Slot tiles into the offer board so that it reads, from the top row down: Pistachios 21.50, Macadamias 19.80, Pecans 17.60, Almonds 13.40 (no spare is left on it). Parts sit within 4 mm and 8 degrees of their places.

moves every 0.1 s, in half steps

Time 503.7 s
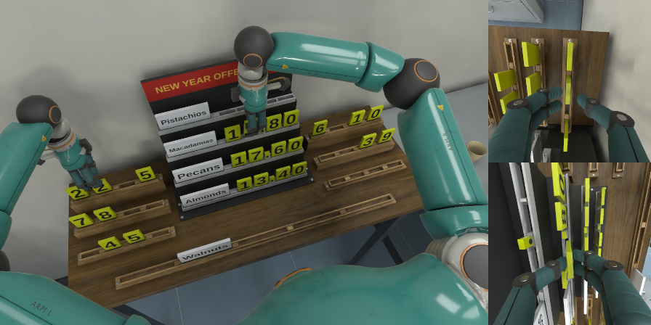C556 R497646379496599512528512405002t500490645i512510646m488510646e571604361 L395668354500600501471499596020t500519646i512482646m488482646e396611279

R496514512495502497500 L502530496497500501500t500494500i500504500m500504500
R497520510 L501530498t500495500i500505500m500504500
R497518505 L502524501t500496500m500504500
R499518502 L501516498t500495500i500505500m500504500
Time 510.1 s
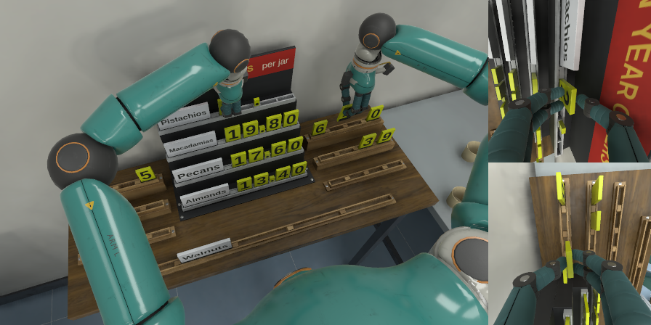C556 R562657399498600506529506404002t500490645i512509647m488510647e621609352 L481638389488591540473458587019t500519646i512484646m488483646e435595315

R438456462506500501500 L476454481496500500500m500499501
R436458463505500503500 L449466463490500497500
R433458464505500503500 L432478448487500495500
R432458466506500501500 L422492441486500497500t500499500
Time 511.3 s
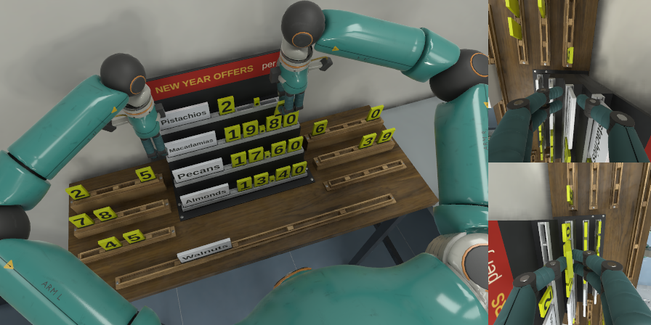C556 R515633383494598521528522406002t500490645i512509647m488510647e588598359 L439647362496599513471486595020t500519645i512482646m488482647e405601291

R418488512507498504500 L437576497487502495500
R421494519508498502500 L440578503486500497500
R433498522506500501500 L451570509487500498500
R449502521505500503500 L463554511490500497500
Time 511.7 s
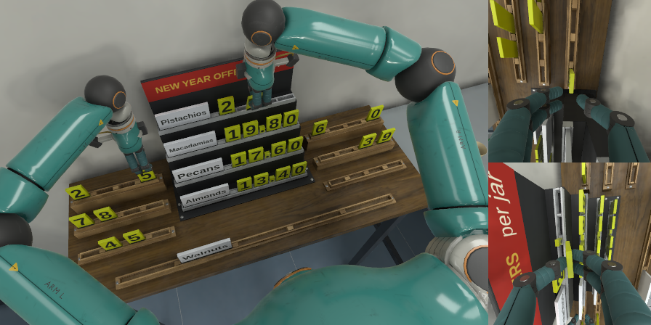C556 R498631386493597525528526408002t500490645i512509647m488510647e572597359 L426664362499600502471497596020t500519645i512482646m488482647e402609290

R473502513 L482528509
hold
L500498500
hold
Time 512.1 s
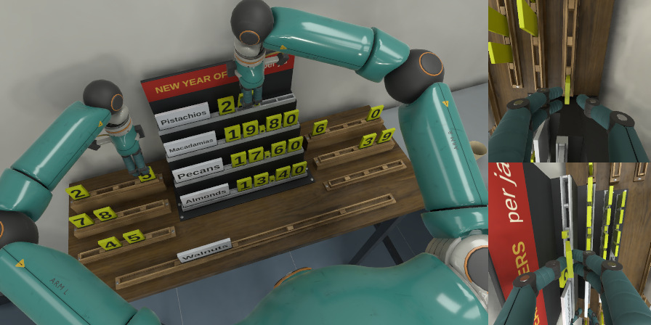C556 R495631388492596527528528408002t500490645i512509647m488510647e569597358 L424667363500600500471500596020t500519645i512482646m488482647e402611291

hold
hold
R497508505496504498500 L502516496t500495500i500504500m500505500
R495516511494508495500 L503532495
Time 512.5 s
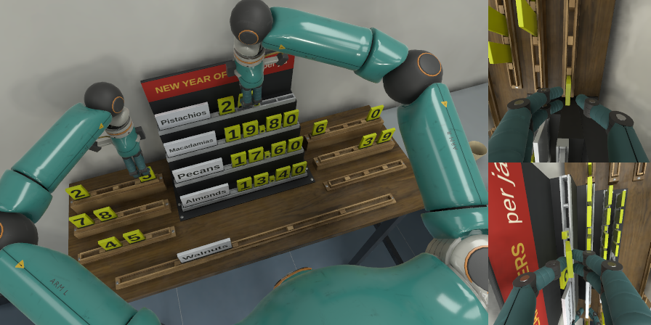C556 R494633389494597525527526407002t500490645i512509647m488510647e568597358 L424669362499600500471499596016t500517646i512483646m488484647e402611291

R493520510 L501534498498500499500t500495500i500504500m500505500
R496518504 L500524500t500495500i500504500m500505500
R501518503500502500500 L501516498t500495500i500504500m500505500
R501516503502502501500t500514493m500488494 L501508498t500495500i500504500m500505500
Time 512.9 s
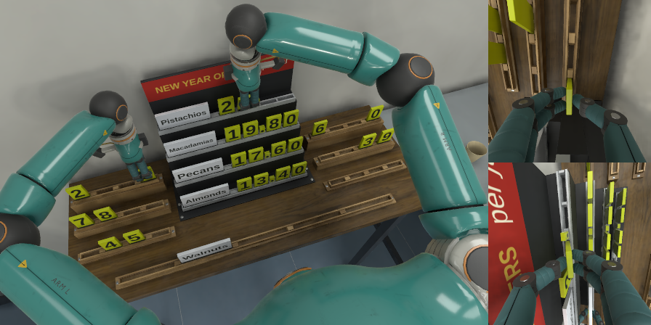C556 R494637390495597524525524406002t500490645i512509647m488510647e566599359 L424674362500600500471500596006t500511646i512488646m488489647e401613291

R500512504510500503500e513498502 L500504500t500499500i500504500m500501500
R498508508519500507500 Lt500497498i500502499m500503498
R497508510523500507500 Lt500491496i500505498m500507497
R496512512523500507500 Lt500485493i500509496m500511495
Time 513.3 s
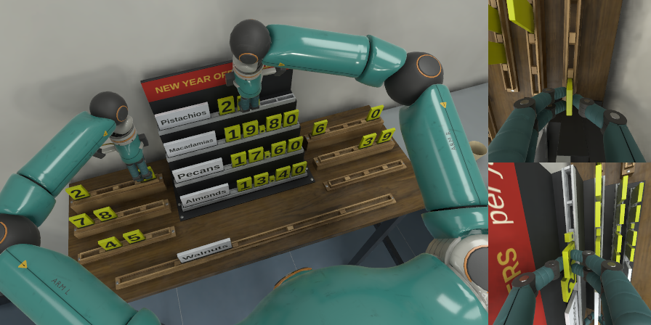C556 R493638392492592537523538411003t500488646i512508646m488508645e570599359 L424674362500600500471500596004t500510645i512489646m488490646e401613291

R495508509513498505500t500516493i500488495m500490496 Lt500485493i500510496m500512495
hold
R498502504502500501500i500490496m500492497
Li500511495
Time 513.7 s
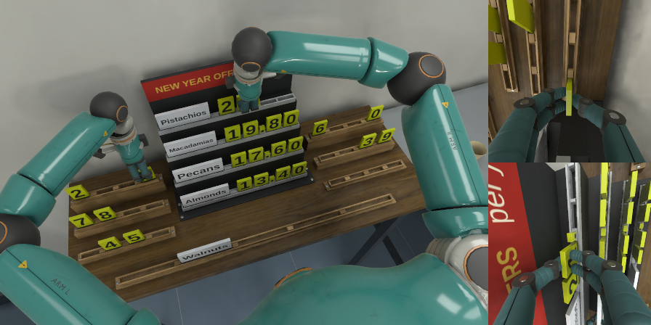C556 R493639392490591541523542412003t500487646i512507645m488508645e571599360 L424674362500600500471500596003t500510645i512489646m488490646e401613291

hold
hold
hold
L499500502
L498502504
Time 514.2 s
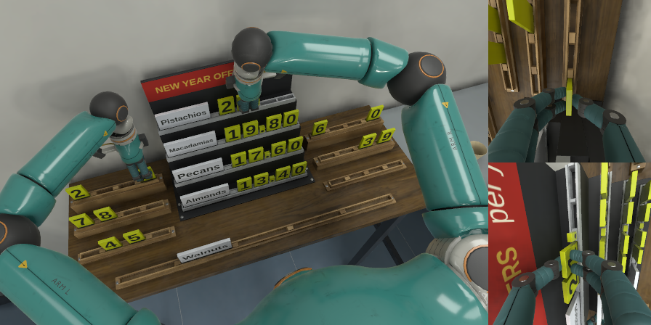C556 R493639392490591541523542412003t500487646i512507645m488508645e571599360 L424674362500600500471500596003t500510645i512489646m488490646e401613291

hold
Rt500518491i500491497m500493498
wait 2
R499500502
hold
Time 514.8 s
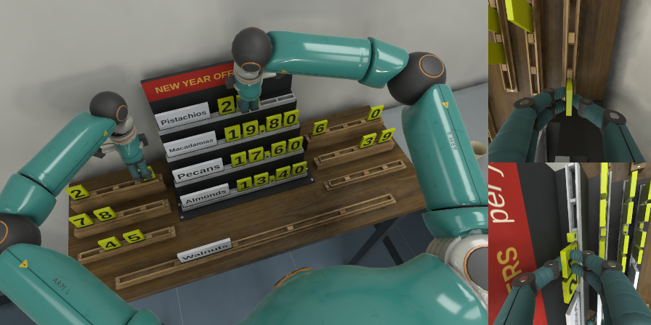C556 R493639392490591541523542412003t500487646i512507646m488508645e571599360 L424675362500600500471500596003t500510645i512489646m488490646e401614291

hold
R499502502
R499500502
R499500502
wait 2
Rt500513494i500493498m500495498 L500480500
R500502504t500504499i500498500m500498500 L501460498
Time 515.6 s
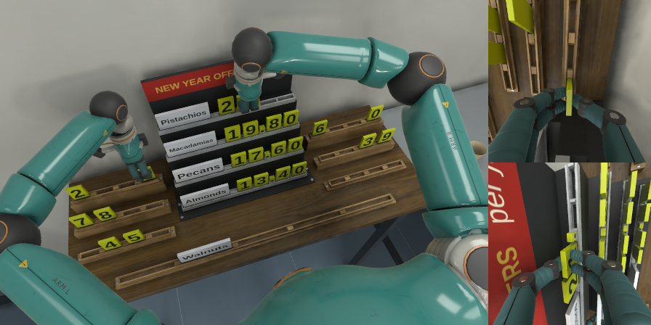C556 R493639392490591541523542412003t500487646i512507646m488508645e571599360 L424673362500600500471500596003t500510645i512489646m488490646e402613291

Rt500499500i500501500m500501500 L508444493502500501500
Rt500498500i500502500m500502500 L519440485504500502500
R499500502t500498499i500504500m500504500 L531434482505500503500
R500494500t500497499i500505500m500505500 L541432485505500503500
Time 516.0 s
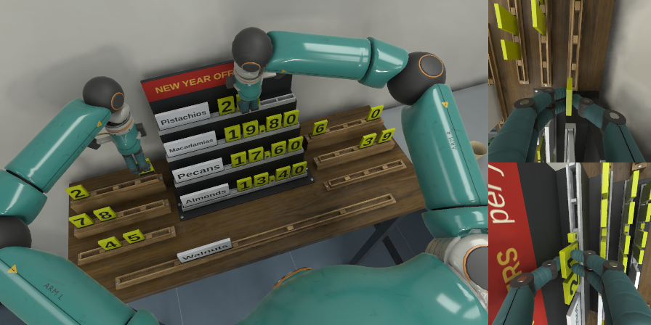C556 R493639393490591541523542412009t500484647i512510646m488510645e571599360 L428660360499600503471497596003t500510645i512489646m488490646e401608289

R500474500t500495499i500509500m500509501 L550434489506500501500
R504458500t500496499m500506501 L555438492504500500500
R532468498496500498500t500498500i500505501 L561442499504500500500
R567490500492500498500 L564446506505500503500
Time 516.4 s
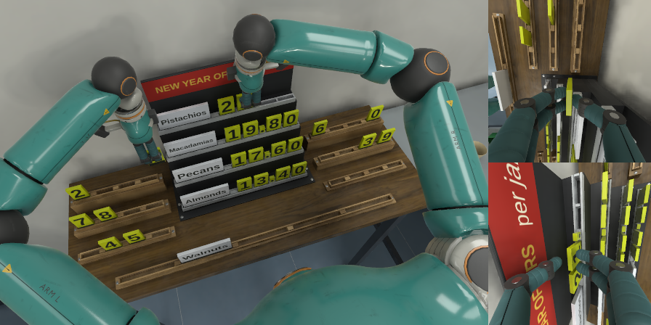C556 R495633392491591540523541412021t500480646i512518646m488517646e573596359 L439646358498600507471493595003t500510645i512489646m488490646e404602291

R589510505488500496500t500501500 L571452511505500503500e533468528
R598520509488500496500m500501500 L574456513505500503500
R600524510487498495500 L572462516504500500500
R598528514486498497500 L573466519504500500500
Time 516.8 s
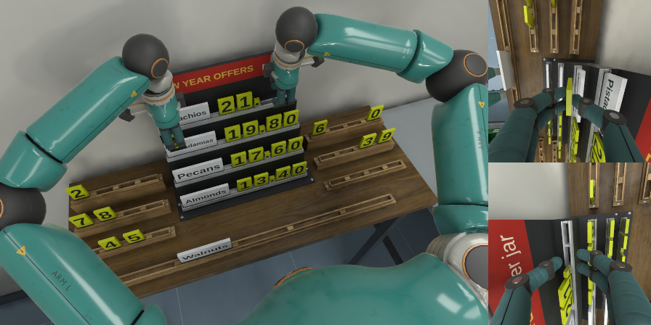C556 R516636394492594533525533409021t500480646i512519647m488518646e591599359 L455637361496599511471488595003t500510645i512489646m488490646e412596298

R599530516487500498500 L576470523506500501500
R598530518488500496500 L578472524506500501500
R596532519487498495500 L577476525506500501500
R594534518487498495500e564512479 L575480529505500503500
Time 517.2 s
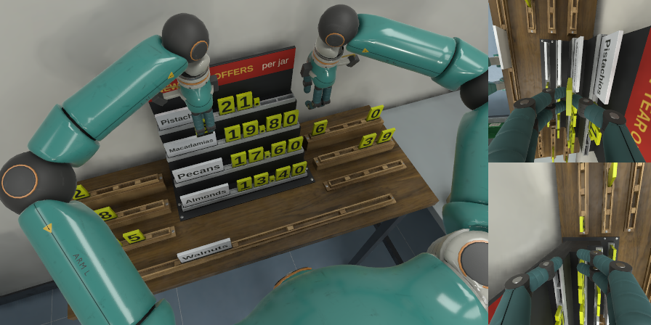C556 R537643397494597523526524407021t500480646i512519647m488518646e608604357 L471630367496599515471484595003t500510645i512489646m488490646e424592306

R595534521488500496500 L574484531505500503500
R594534523488500496500 L575486533506500501500
R594536523488500496500 L576490536506500501500
R594536523488500496500 L575494538506500501500
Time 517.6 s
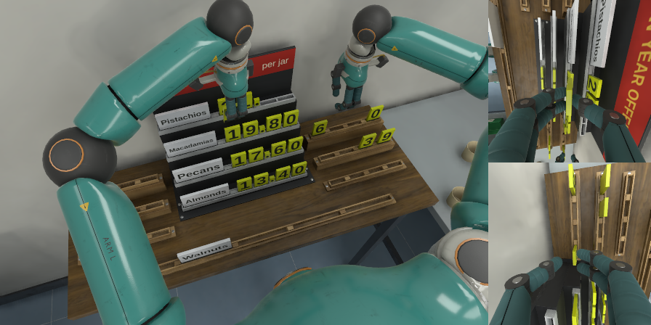C556 R558650402496599515527515405021t500480646i512519647m488518646e620607352 L488627374494598519472480594003t500510645i512489646m488490646e439589314

R592538526488500496500 L573498541508500502500
R591538528488498496500 L570504544508500502500
R590540530487498498500 L565512549506502501500
R585542532488500496500 L561518553506502501500
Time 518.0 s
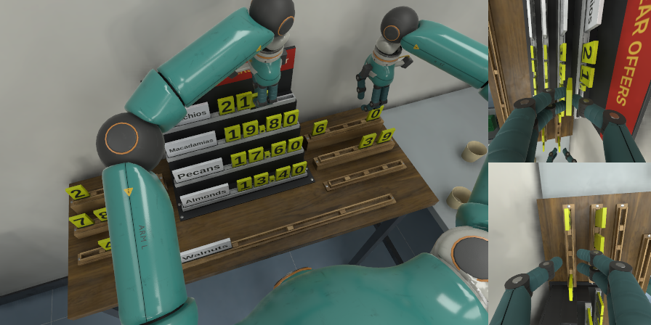C556 R578659407498600506528506404021t500480646i512519647m488518646e627611348 L503628384493597524472475593003t500510645i512489646m488490646e455590320

R569540532490500497500 L543524548506500501500
R548534529493500496500 L525526539
R523520516496500498500 L507516521
R506506505 L501506507502500501500
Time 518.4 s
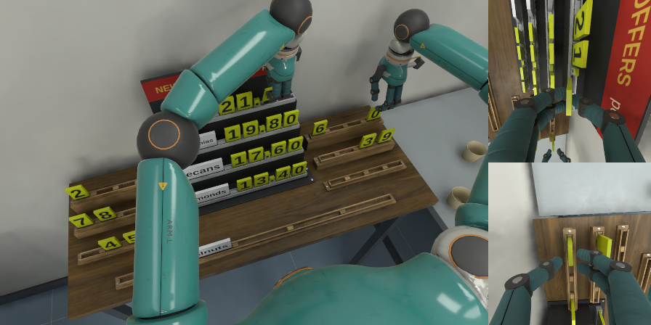C556 R590666413500600500528500404021t500480646i512519647m488518646e627614349 L509633392492596526472473592003t500510645i512489646m488490646e466593323

hold
hold
hold
hold
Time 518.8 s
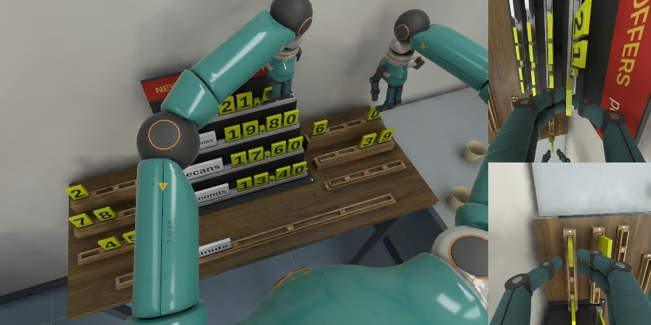C556 R590666413500600500528500404021t500480646i512519647m488518646e627614349 L509633392492596526473472592003t500510645i512489646m488490646e466593323

R499516497t500506500i500494500m500496501e503496495 L498506508498502499500
R500532496 L495512515496506498500
R502532496500498500500t500506500i500494500m500495500 L496518512
R501524498t500506500i500494500m500494500 L499516506
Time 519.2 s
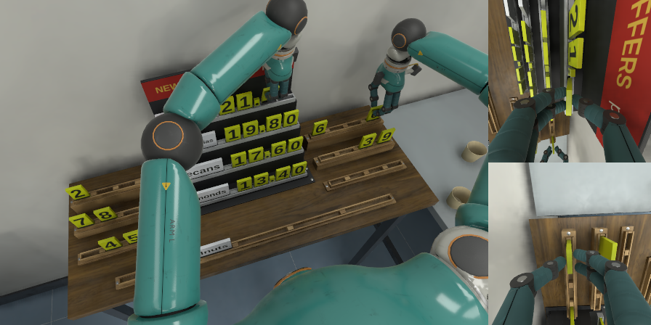C556 R590672412500600500529500404009t500487646i512513647m488514647e628614348 L509635394493597525475474593003t500510645i512489646m488490646e466595323

R500516500t500506500i500494500m500494500 L499518502
R500508500t500506500i500494500m500494500 L499516502503500499500
R500504500t500502499i500498499m500498499 L498512504510500503500
Rt500507496i500494497m500495497 L498508508518500505500
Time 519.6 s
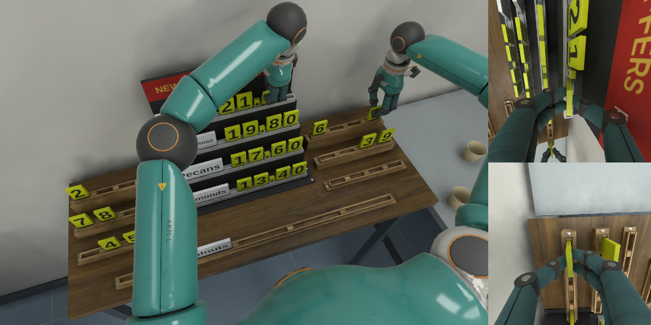C556 R590673412500600500529500404004t500489646i512510648m488511647e628615348 L509638395492595530475469592003t500510645i512490646m488490646e464596324

Rt500513493i500490495m500491495 L497508510521500506500
Rt500516492i500488494m500488495 L496510512520500505500
L497506510513500505500e491490495
Ri500488495 Li500509497
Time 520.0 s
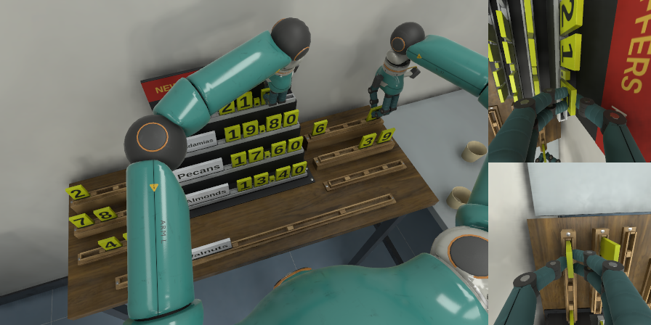C556 R590673412500600500529500404002t500490645i512510647m488510646e628615348 L508639397489591541477458588003t500512646i512490645m488491646e460595323

hold
Lt500484492i500508498m500510497
R499498502 Lt500488494i500506498m500507497
R499480502 Lt500496498i500502499m500503499
R497462501 Lt500501500i500499500m500499500
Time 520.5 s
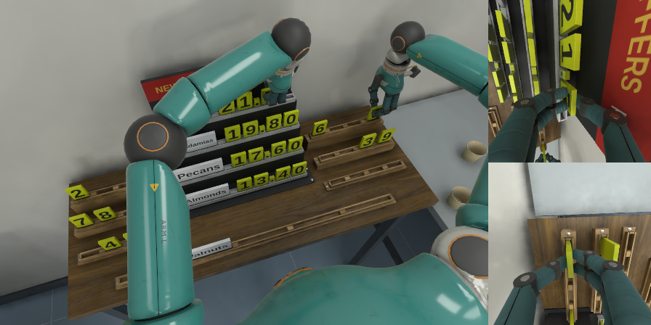C556 R590672412500600500529500404002t500490645i512510647m488510646e628614348 L508640397489591541477458588004t500512646i512490645m488491645e460595323

R485462495503500499500 Lt500502500i500498500m500498500
R471472490 Lt500502499i500496500m500496500
R462474487504500502500 L500500500t500503499i500496500m500496500
R457472487505500503500 L500494500t500506499i500492501m500493501
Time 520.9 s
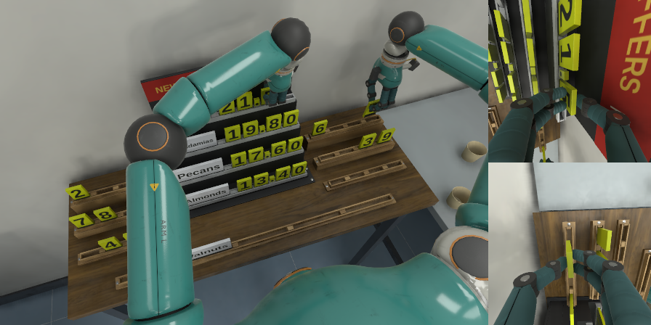C556 R584665411500600502529502404002t500490645i512510647m488510646e627612349 L508640397489591541477458587011t500515646i512487645m488488646e460595323

R458468486506500501500 L500474500t500505500i500495501
R456468485506500501500 L496458496t500503500i500497501
R456470485 L475464474496500498500
R458470486504500502500 L450482452492498498500
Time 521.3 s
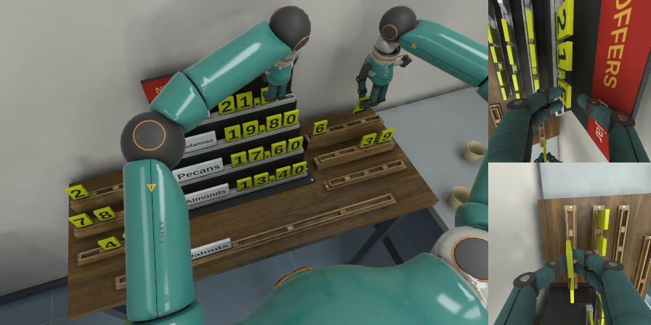C556 R575658408499600506529506404002t500490645i512510647m488510646e625610349 L506633395489591540477458588021t500520646i512482646m488482646e458591321

R455468486505500503500 L431496441490498497500m500499500
R455468486505500503500 L422504436488500496500
R458470486504500502500 L419508434488500496500
R458468486505500503500 L417510434488500496500
